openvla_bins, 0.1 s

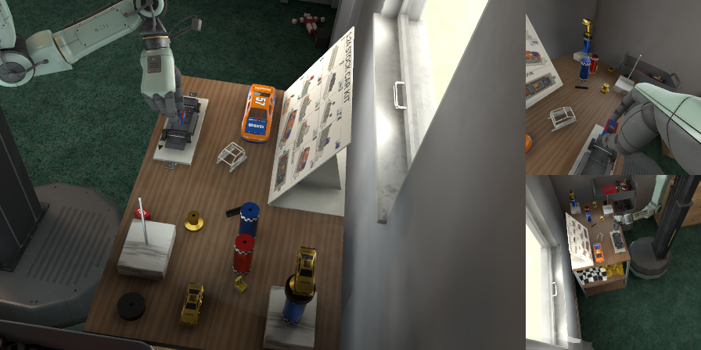R -211 -154 1320, 18 65 74, -10 76 -64, 15, tips 20 33 148, 20 81 149, 8 54 76, -14 51 67. Camera 1850, 9 -63 -77

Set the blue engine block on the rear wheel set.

125 134 139 128 130 130 0 128 128 128 128 128 128 128 128 128 128 128 128
